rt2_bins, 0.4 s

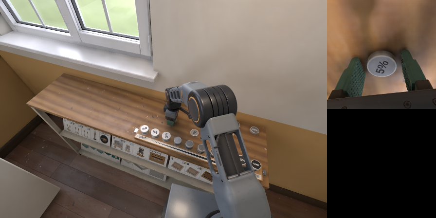R 525 267 14, 0 0 -100, -100 10 0, 58. Base. Camera 14 186 718, 62 16 -77, 25 -97 0

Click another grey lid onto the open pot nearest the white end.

0 128 128 128 128 128 128 172 128 128 128
